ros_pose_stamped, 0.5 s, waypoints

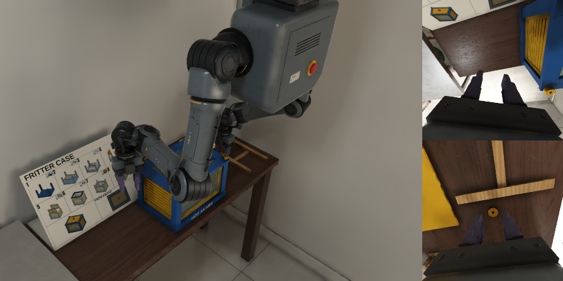R 352 -278 56, 0 0 -100, -100 1 0, 42. L 307 317 244, -15 6 -99, -41 -91 0, 42. Base. Camera -546 985 1195, 50 -65 -57, -76 -65 7
right_pose: {position: {x: 0.3521, y: -0.2779, z: 0.0556}, orientation: {x: 0.705, y: -0.709, z: -0.002, w: 0.001}}
right_gripper: {position: 0.0418}
left_pose: {position: {x: 0.3075, y: 0.3167, z: 0.2435}, orientation: {x: -0.974, y: 0.211, z: 0.078, w: 0.015}}
left_gripper: {position: 0.0421}
base: {forward: 0.0000, left: 0.0000, turn_left: 0.000}

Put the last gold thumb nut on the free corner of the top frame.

right_pose: {position: {x: 0.3510, y: -0.2776, z: 0.0164}, orientation: {x: 0.707, y: -0.707, z: 0.000, w: -0.001}}
right_gripper: {position: 0.0168}
left_pose: {position: {x: 0.3078, y: 0.3169, z: 0.2437}, orientation: {x: -0.974, y: 0.211, z: 0.078, w: 0.016}}
base: {forward: 0.0000, left: -0.0001, turn_left: 0.000}
